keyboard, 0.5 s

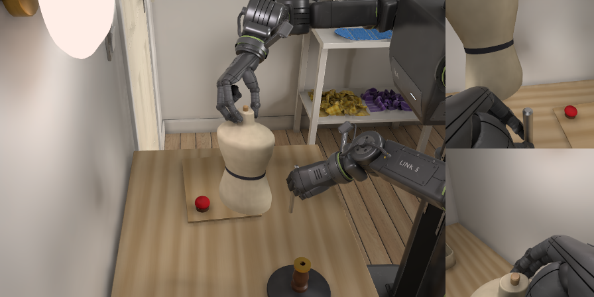R 41 453 747, 25 82 -52, -90 0 -44, 22, tips 13 21 104, 20 54 105, 5 57 105, -9 36 47, -18 35 43. L 159 657 789, -19 82 55, 94 0 33, 0, tips 12 -30 104, 14 -46 105, 6 -38 53, -8 -36 47, -18 -35 42. Base. Camera 880, 0 58 82, 100 0 0

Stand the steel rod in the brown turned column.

R> x14 L> d11 f16 s90
